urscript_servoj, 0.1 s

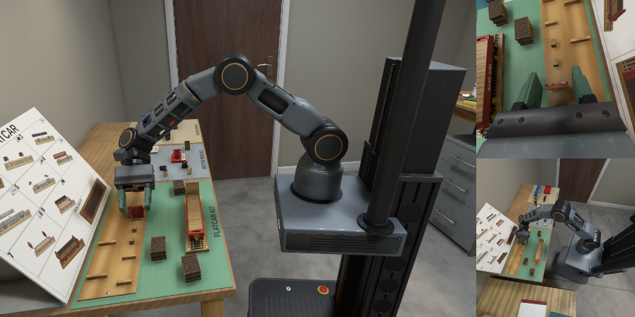R joints -4 47 84 57 73 51, 557 183 45, -18 79 -59, 97 22 0, 50. Torso joints 462. Base. Camera 274 815 477, 3 -91 -42, -100 -4 1
servoj([-0.0654, 0.8283, 1.4602, 0.9866, 1.2792, 0.8920])
rq_move(120)
set_torso([0.462])
set_base([0.000, 0.000, 0.0000])

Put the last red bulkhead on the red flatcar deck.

servoj([-0.0650, 0.8337, 1.4613, 0.9873, 1.2752, 0.8865])
